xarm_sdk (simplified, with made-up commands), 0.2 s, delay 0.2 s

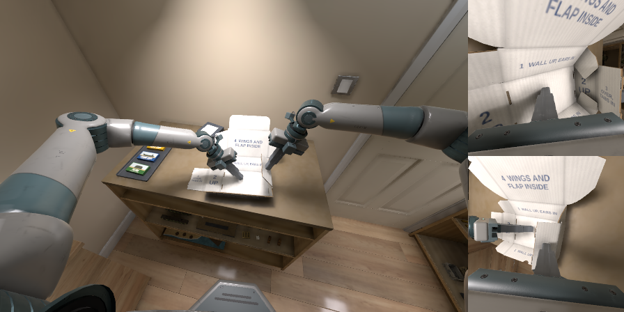R 575 -91 128, 0 33 -94, 0 -94 -33, 0. L 595 24 16, 1 -59 -81, -1 -81 59, 0. Base. Camera 136 11 612, 71 7 -70, 10 -100 0
right.set_servo_cartesian([575.2, -91.5, 127.6, -160.9, 0.1, 0.1])
right.set_gripper_position(0)
left.set_servo_cartesian([595.0, 23.9, 16.0, 143.9, -0.4, -0.1])
left.set_gripper_position(0)
base.move(0.0, 0.0, 0.0)

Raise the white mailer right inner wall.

right.set_servo_cartesian([576.1, -176.1, 125.4, -151.4, 0.2, 0.1])
left.set_servo_cartesian([592.3, 22.0, 4.2, 144.8, -0.1, -0.2])
left.set_gripper_position(2)
base.move(0.0, 0.0, 0.1)
